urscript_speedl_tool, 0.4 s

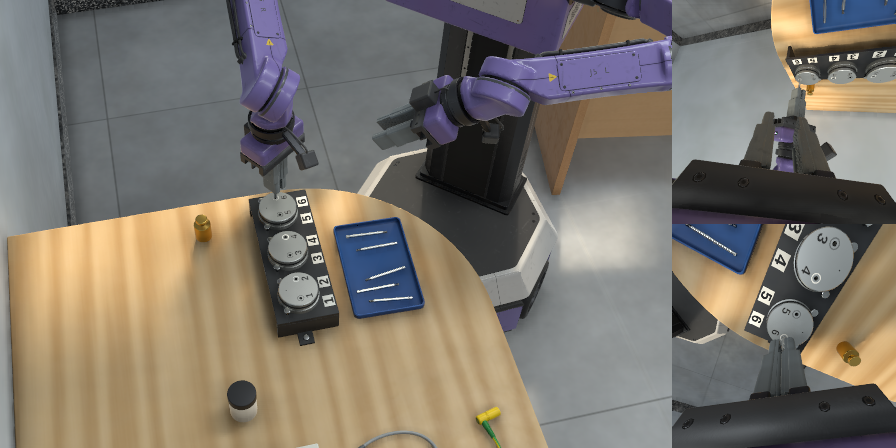R -79 1219 1003, 0 100 0, -65 0 -76, 4. L 93 1099 1004, -75 64 17, -22 0 -98, 25. Camera 1323, 1 80 60, 100 -2 0

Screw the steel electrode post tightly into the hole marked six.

speedl(in_tool([-0.002, 0.001, 0.000, 0.00, 0.00, 2.09]), a=5) # right
rq_move(254) # right
speedl(in_tool([0.000, 0.000, 0.000, 0.00, 0.00, 0.00]), a=5) # left
rq_move(188) # left
